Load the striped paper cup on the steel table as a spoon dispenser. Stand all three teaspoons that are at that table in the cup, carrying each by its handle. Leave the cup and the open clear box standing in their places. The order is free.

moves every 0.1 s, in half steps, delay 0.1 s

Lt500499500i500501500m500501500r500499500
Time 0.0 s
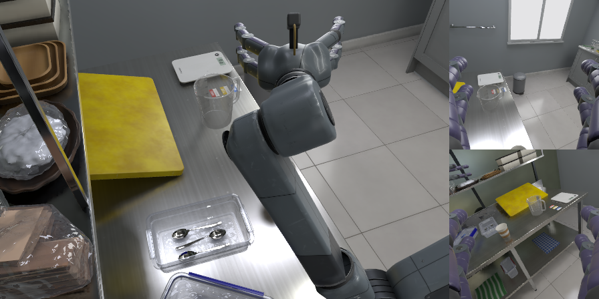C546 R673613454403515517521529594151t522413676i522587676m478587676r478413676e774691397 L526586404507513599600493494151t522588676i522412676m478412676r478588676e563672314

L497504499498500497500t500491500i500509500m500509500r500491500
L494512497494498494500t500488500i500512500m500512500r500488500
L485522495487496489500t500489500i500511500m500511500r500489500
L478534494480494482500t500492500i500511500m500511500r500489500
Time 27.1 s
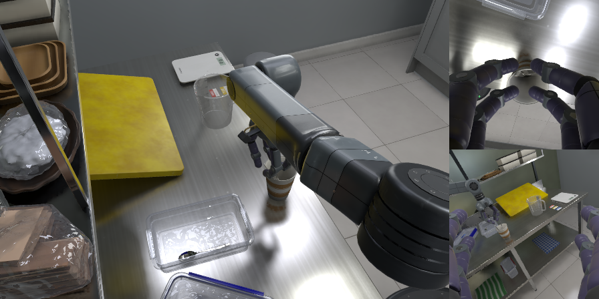C546 R673613454403515517521529594151t522413676i522587676m478587676r478413676e774691397 L520674404497600500442498581015t522517675i522483675m478484676r478517676e550585304

L409498424501434525500
L413510426503434528500
L412524429506434529500
L414534432509438532500
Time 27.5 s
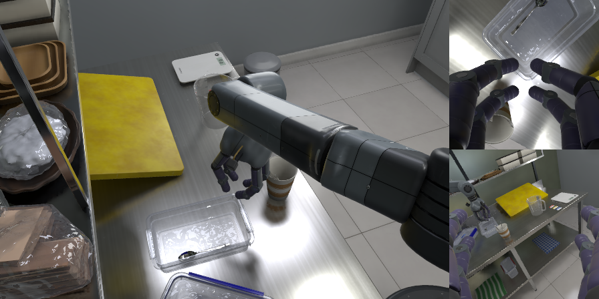C546 R673613454403515517521529594151t522413676i522587676m478587676r478413676e774691397 L496674385477597494408480535015t522517675i522483675m478484676r478517676e558572301

L419540436511442531500
L424544442513446530500
L438546453513456527500
L454546465510468522500
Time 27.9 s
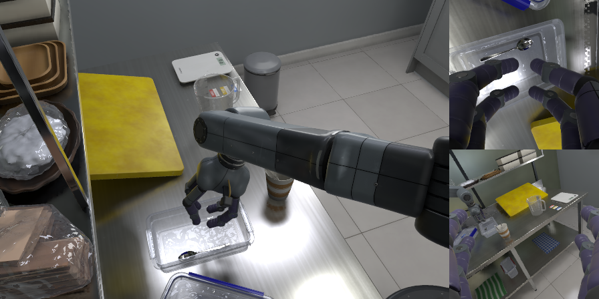C546 R672613454403515517521529594151t522413676i522587676m478587676r478413676e774691397 L480682372462592489408461495015t522517675i522483675m478484676r478517676e558571303

L469538479507478517500
L481526488504488511500
L493512495
hold
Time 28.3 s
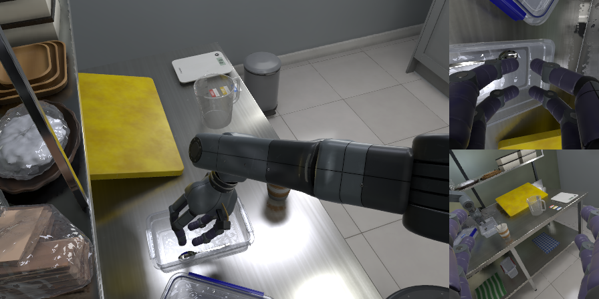C546 R672613454403515517521529594151t522413676i522587676m478587676r478413676e774691397 L471690366453587487416451476015t522517675i522483675m478484676r478517676e556572306

L503500501500500500500
hold
hold
hold
L501514502
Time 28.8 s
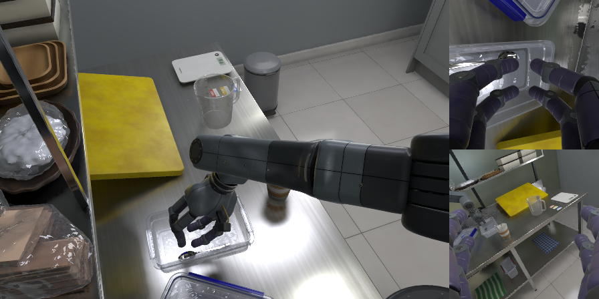C546 R672613454403515517521529594151t522413676i522587676m478587676r478413676e774691397 L471690366452587486417450476015t522517675i522483675m478484676r478517676e556572306

L504532502
L504552502
L501566502
L501564502
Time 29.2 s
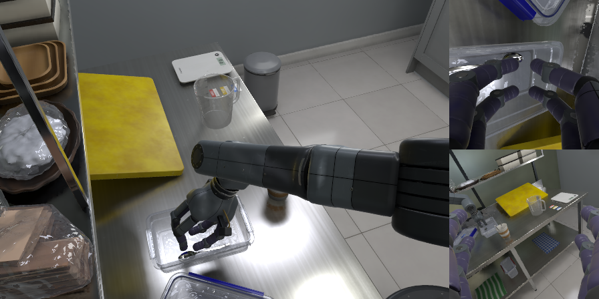C546 R673613454403515517521529594151t522413676i522587676m478587676r478413676e774691397 L472699366452587486417450476015t522517675i522483675m478484676r478517676e552578308

L501550502
L503530501
L502514499501498502500
L500502504508498502500
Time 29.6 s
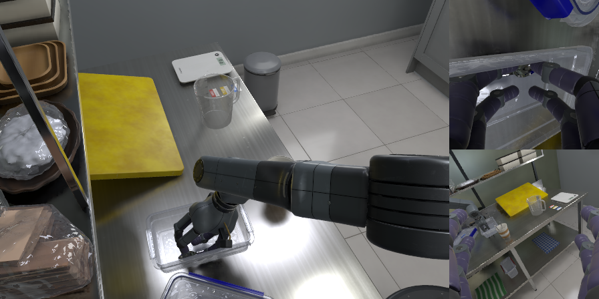C546 R672613454403515517521529594151t522413676i522587676m478587676r478413676e774691397 L472709366452587486417450475015t522517675i522483675m478484676r478517676e550583309

L498498508516500504500
L495494512526502508500
L496494516534500510500
L495494519528500509500
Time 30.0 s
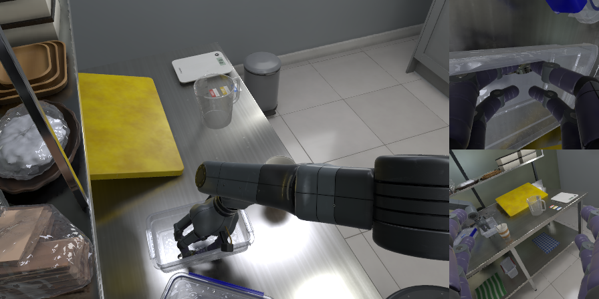C546 R672613454403515517521529594151t522413676i522587676m478587676r478413676e774691397 L471708369448585499419451468015t522517675i522483675m478484676r478517676e552579306

L495496519519500505500
L496498516513500502500
L498500513505502501500
L499490505
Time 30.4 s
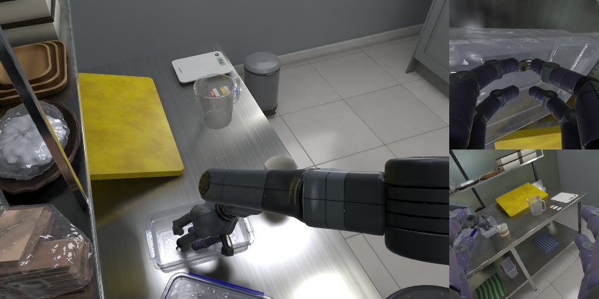C546 R672613454403515517521529594151t522413676i522587676m478587676r478413676e774691397 L470708373445583510421453461015t522517675i522483675m478484676r478517676e552579305

L503480501493506504500
L507474496473518509500
L508474493452532512500
L506478494439548510500
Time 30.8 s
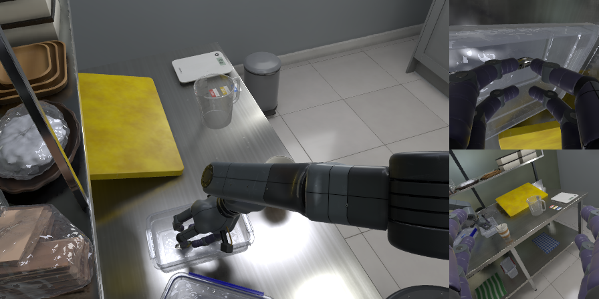C546 R672613454403515517521528594151t522413676i522587676m478587676r478413676e774691397 L471703373442581505420444477015t522517675i522483675m478484676r478517676e553576308

L504488495430558507500
L503496498428562503500
L503498501430562499500
L502498503431562497500e494492550
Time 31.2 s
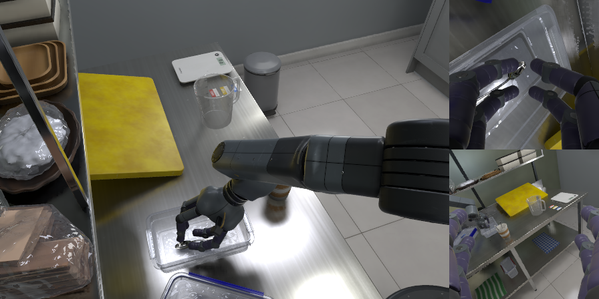C546 R672613454403515517521529594151t522413676i522587676m478587676r478413676e774691397 L471701372438578490427447543015t522517675i522483675m478484676r478517676e552574316

L504500507430560495500
L505510509436554494500
L505518509445546493500
L501518506460530496500
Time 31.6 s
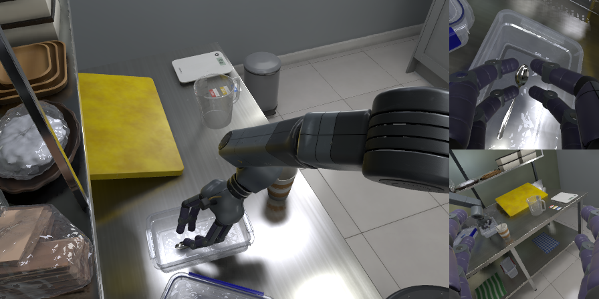C546 R673613454403515517521529594151t522413676i522587676m478587676r478413676e774691397 L472702373435573479456485588015t522517675i522483675m478484676r478517676e550575327

L500514504478516499500
L501508502492508498500
L502502499
hold
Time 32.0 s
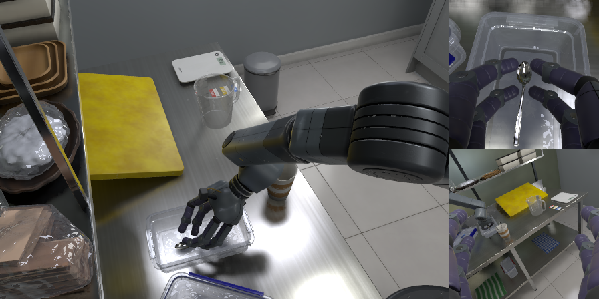C546 R672613454403515517521529594151t522413676i522587676m478587676r478413676e774691397 L472705373434571476466500594015t522517675i522483675m478484676r478517676e549577329

hold
L500506500500502500500
L499510498500506500500
L501514497501506502500
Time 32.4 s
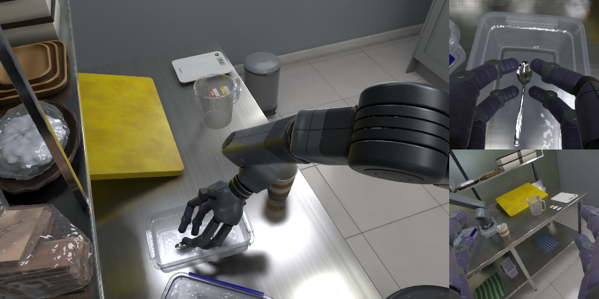C546 R672613454403515517521529594151t522413676i522587676m478587676r478413676e774691397 L472706373433571477468500595015t522517675i522483675m478484676r478517676e549577329

L501514497501504502500
L502512499
L500508500
Lt500500501
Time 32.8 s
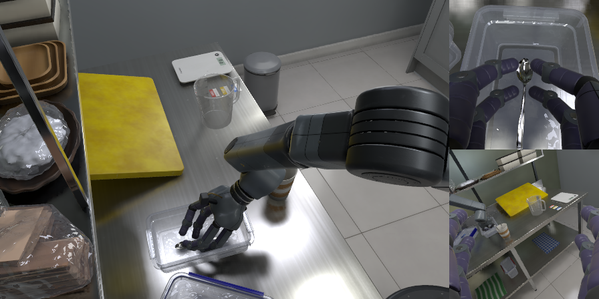C546 R672613454403515517521529594151t522413676i522587676m478587676r478413676e774691397 L472708373432571479470499595015t522517675i522483675m478484676r478517676e548578329

hold
Lt500497501i500503501m500503501r500497501
Lt500495500i500504501m500504501r500496501
Lt500494499i500504500m500504500r500495500
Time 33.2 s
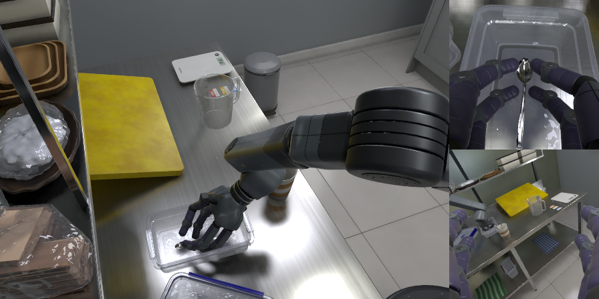C546 R673613454403515517521529594151t522413676i522587676m478587676r478413676e774691397 L472708373432570479470499595012t522515676i522484676m478484676r478516676e548578329

Lt500494500i500506500m500506500r500494500
Lt500495500i500506500m500506500r500494500
Lt500495500i500505500r500494500
Lt500499499i500502499m500502499r500497499
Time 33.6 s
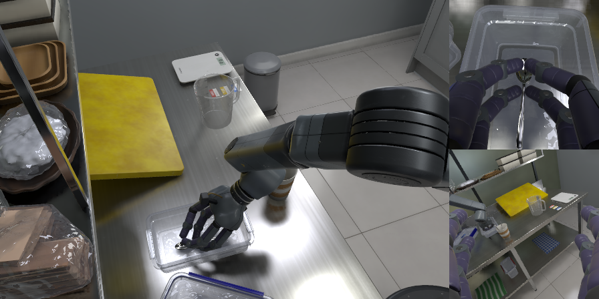C546 R673613454403515517521529594151t522413676i522587676m478587676r478413676e774691397 L472708373432570479470499595000t522508676i522490676m478488677r478511677e548578329

L499500498t500497498i500505497m500507497r500493497
L499492498t500494496i500510495m500511494r500489494
L500476500t500492497i500511495m500513494r500487494e511478503
L500462500t500498499i500503499m500505498r500496498
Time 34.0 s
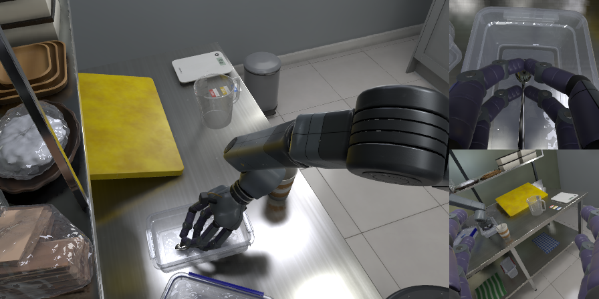C546 R672613454403515517521529594151t522413676i522587676m478587676r478413676e774691397 L472706373432571479470499595000t522507675i522492675m478489676r478509676e550576329

L501452502
L500448500
L500450500t500498499i500503499r500495498
L499456498
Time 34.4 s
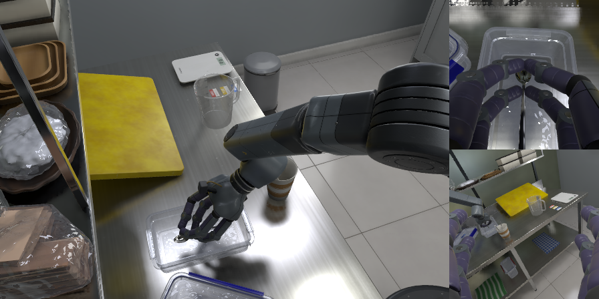C546 R673613454403515517521529594151t522413676i522587676m478587676r478413676e774691397 L472696373432571480470499596000t522508675i522492675m478489676r478510676e553570328

L500472500
Lt500498499
L500498500
hold
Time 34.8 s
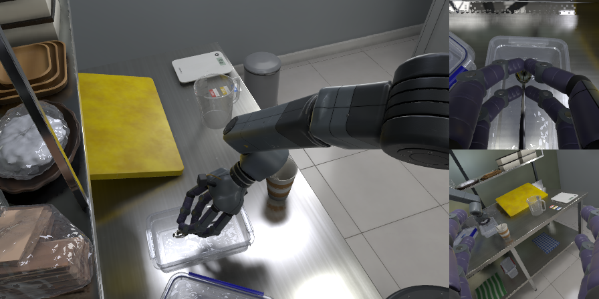C546 R673613454403515517521529594151t522413676i522587676m478587676r478413676e774691397 L472691373432571479470499595000t522508675i522492676m478489676r478510676e555566326

hold
L500500500
L503496501499502498500
L509482507497504495500
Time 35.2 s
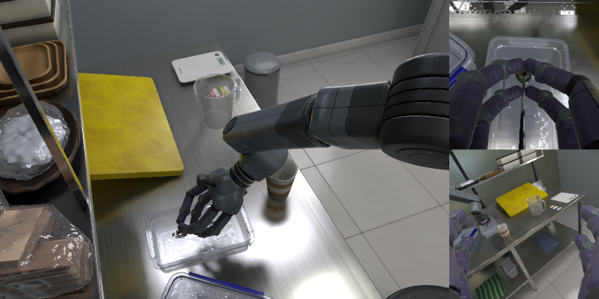C546 R672613454403515517521529594151t522413676i522587676m478587676r478413676e774691397 L472691373433571479471500596000t522508675i522492676m478489676r478510676e555566326

L518464515498504489500
L535442524497508479500
L547428533494514471500
L560428543495520464500
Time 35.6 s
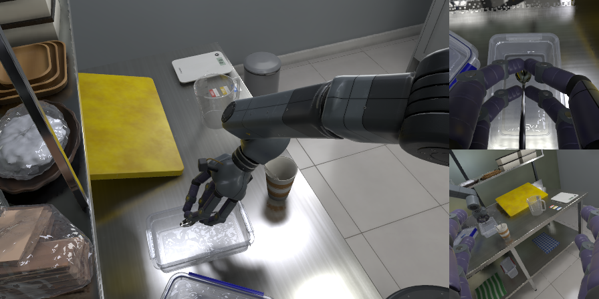C546 R672613454403515517521529594151t522413676i522587676m478587676r478413676e774691397 L480680378442579482478506597000t522508675i522492676m478489676r478510676e560560320

L573438552495524456500
L579448560495528452500
L584456564497530451500
L589462564499530454500
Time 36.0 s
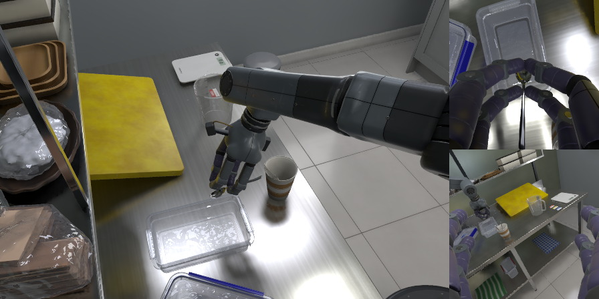C546 R673613454403515517521529594151t522413676i522587676m478587676r478413676e774691397 L495669390465593488499513599000t522508675i522492676m478489676r478510676e561561312

L589470561501530458500
L591484560504526463500
L588496559505524469500
L584504555505522474500
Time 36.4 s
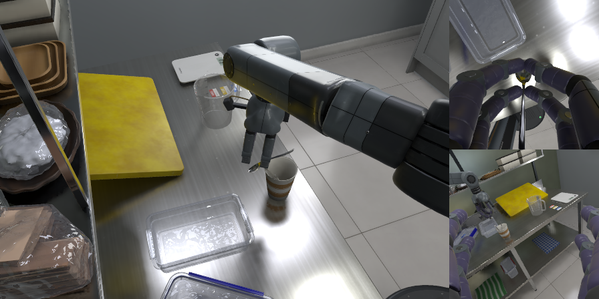C546 R673613454403515517521529594151t522413676i522587676m478587676r478413676e774691397 L516664404491599494524508597000t522508675i522492676m478489676r478510676e557568311

L575506549503518477500e483520522
L555506535503514485500
L535504521503508489500
L517500509
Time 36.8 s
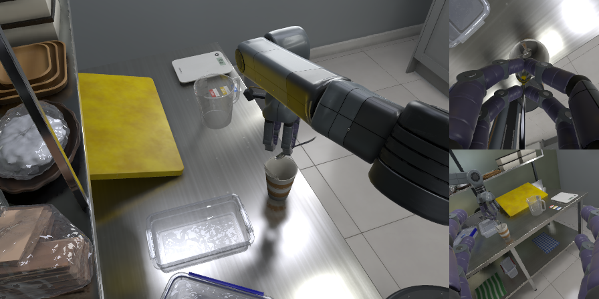C546 R673613454403515517521529594151t522413676i522587676m478587676r478413676e774691397 L532665414505600497537501593000t522508675i522492676m478489676r478510676e552573316

L504500502
L500500500502500499500
hold
hold
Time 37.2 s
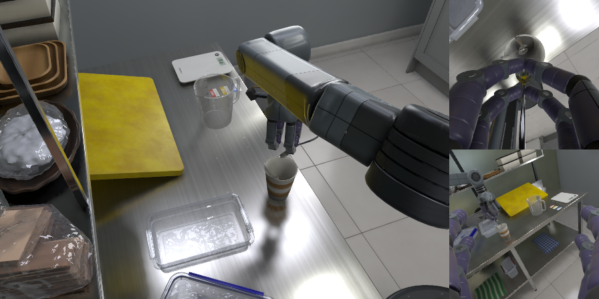C546 R672613454403515517521529594151t522413676i522587676m478587676r478413676e774691397 L532665414506600498537500593000t522508675i522492676m478489676r478510676e552574315

hold
hold
L500512500
L500526500
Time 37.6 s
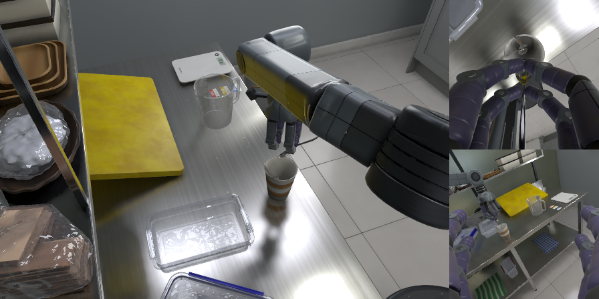C546 R672613454403515517521529594151t522413676i522587676m478587676r478413676e774691397 L532665414506600498537500593000t522508675i522492676m478489676r478510676e552574315

L501544502
L501558502
L500564500
L500558500
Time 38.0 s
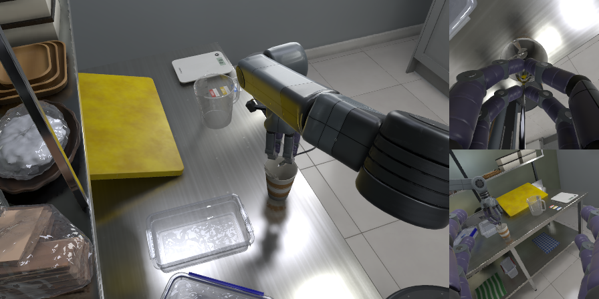C546 R672613454403515517521529594151t522413676i522587676m478587676r478413676e774691397 L532676414507600497537500593000t522508675i522492676m478489676r478510676e550577317

L500546500500498500500
L500534500
L500520500
L501510502
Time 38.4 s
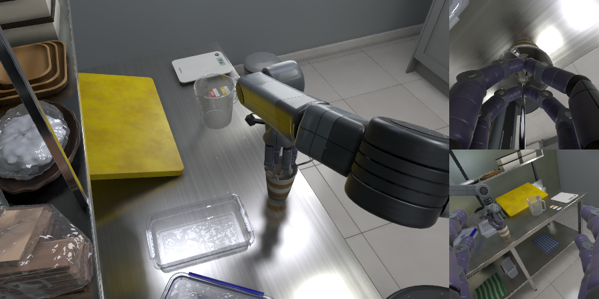C546 R672613454403515517521529594151t522413676i522587676m478587676r478413676e774691397 L532686414507600497536500593000t522508675i522492676m478489676r478510676e548581319

L500504500t500501500i500500499m500502499r500498499
Lt500505501i500496500m500498500r500503500
Lt500508501i500492501m500495500r500506500
Li500493501m500495500r500506500
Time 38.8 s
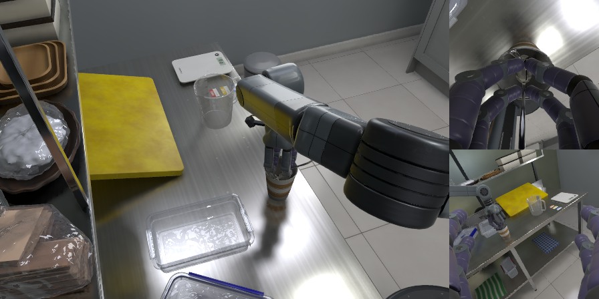C546 R672613454403515517521529594151t522413676i522587676m478587676r478413676e774691397 L532687414507600497536500593005t522512676i522488676m478487676r478513676e548581320

Lt500504500
hold
hold
hold
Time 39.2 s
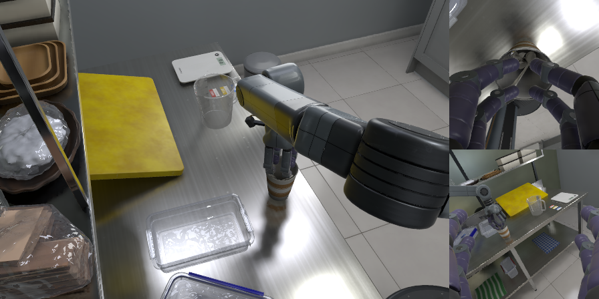C546 R672613454403515517521529594151t522413676i522587676m478587676r478413676e774691397 L532687414507600497536500593013t522516676i522484676m478484676r478517676e548581320

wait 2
L500488500
L502472499
L505450497502500503500
L508434493503500505500t500504500i500496500m500496500r500503500e523462475
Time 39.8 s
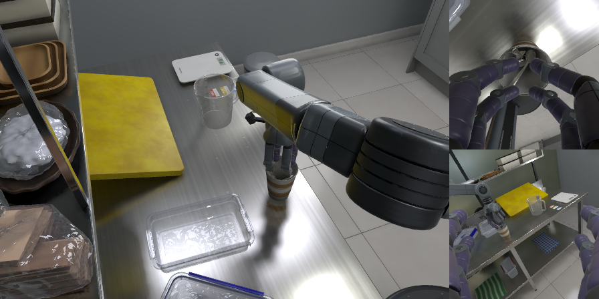C546 R672613454403515517521529594151t522413676i522587676m478587676r478413676e774691397 L532682414506600498536500593013t522516676i522484676m478484676r478517676e548580319

L517428485507500508500t500512500i500488500m500488500r500512500e535446465
L525428479510500513500t500520500i500480500m500480500r500520500e542446450
L530428473512500516500t500524500i500475500m500475500r500525500e547452438
L533432469515500517500t500520500i500478500m500478500r500522500e555456431
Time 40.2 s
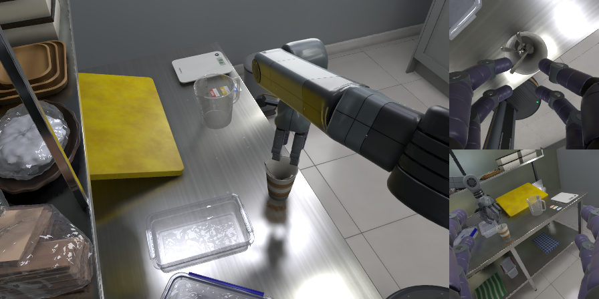C546 R672613454403515517521529594151t522413676i522587676m478587676r478413676e774691397 L536666411497600505536497593043t522532676i522470676m478469676r478531676e556570310

L535436468516500519500
L537438469515500517500
L533444474512500516500
L523460480509500511500e529506451
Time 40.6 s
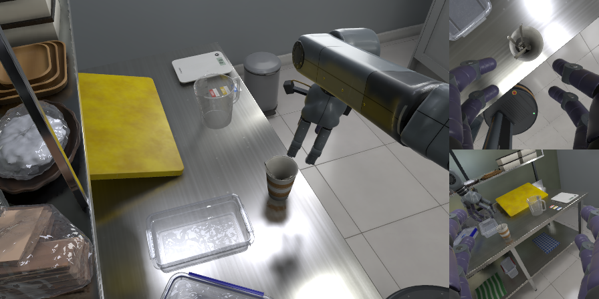C546 R672613454403515517521529594151t522413676i522587676m478587676r478413676e774691397 L544652405483597517537490592076t522548676i522452676m478452676r478548676e569562294

L512478488506500506500e503524466
L502492496e496516486
hold
hold
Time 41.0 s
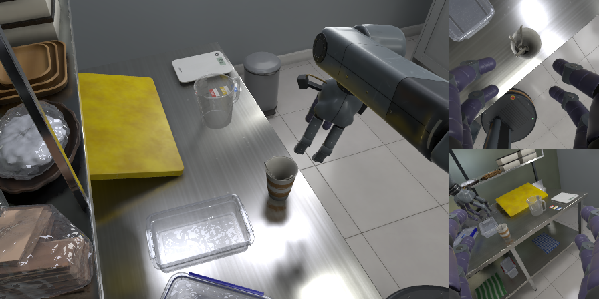C546 R672613454403515517521529594151t522413676i522587676m478587676r478413676e774691397 L546647402479596520538489592077t522548676i522452676m478452676r478548676e573564286

hold
hold
hold
hold
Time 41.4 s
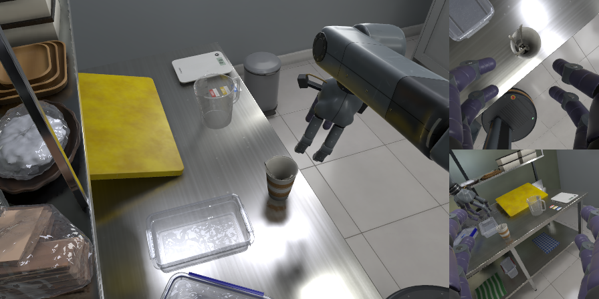C546 R673613454403515517521529594151t522413676i522587676m478587676r478413676e774691397 L546647403479596520538489592077t522548676i522452676m478452676r478548676e573564286

hold
hold
hold
hold
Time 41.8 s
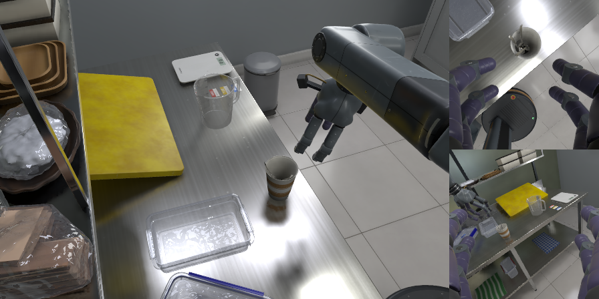C546 R673613454403515517521529594151t522413676i522587676m478587676r478413676e774691397 L546647403479596520538489592077t522548676i522452676m478452676r478548676e573564286

hold
hold
hold
hold
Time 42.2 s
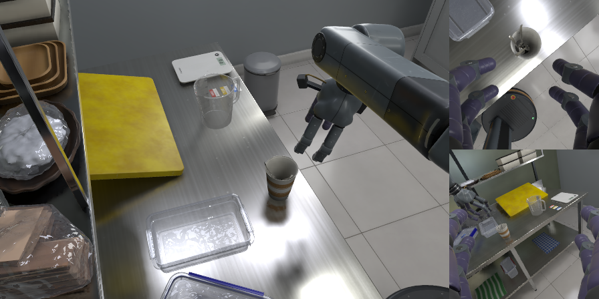C546 R672613454403515517521529594151t522413676i522587676m478587676r478413676e774691397 L546647403479596520538489592077t522548676i522452676m478452676r478548676e573564286

hold
hold
